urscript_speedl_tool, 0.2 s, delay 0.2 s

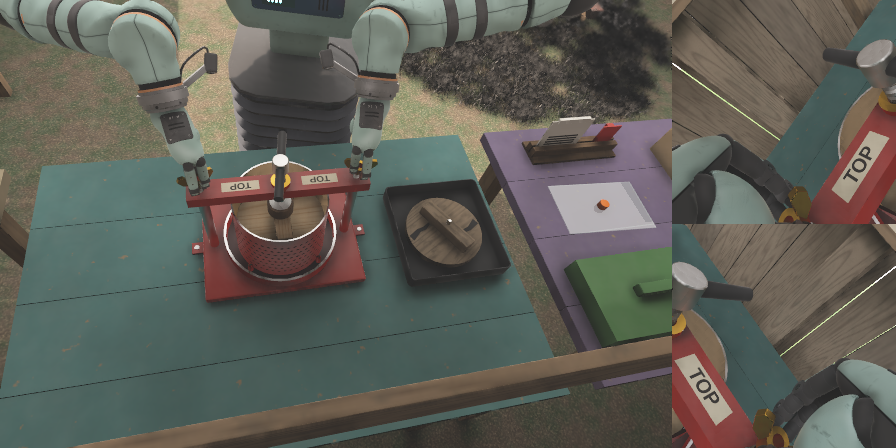R -155 550 403, 0 100 -1, 39 -1 -92, 12, tips 14 27 104, 18 50 105, 3 52 105. L 91 551 451, 0 100 0, 2 0 100, 9, tips 14 -27 104, 17 -46 105, 2 -51 106. Base. Camera 775, 9 85 52, 99 -10 0

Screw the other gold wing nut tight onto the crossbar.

speedl(in_tool([0.003, -0.005, 0.022, 0.00, 0.00, 0.00]), a=5) # right
rq_move(255) # right
set_thumb([0.000, 0.000, 0.000]) # right
set_index([0.000, 0.000, 0.000]) # right
set_middle([0.000, 0.000, 0.000]) # right
speedl(in_tool([0.003, -0.002, 0.018, 0.00, 0.00, 0.00]), a=5) # left
rq_move(255) # left
set_thumb([0.000, 0.000, 0.000]) # left
set_index([0.000, 0.000, 0.000]) # left
set_middle([0.000, 0.000, 0.000]) # left
set_base([0.000, 0.000, 0.00])
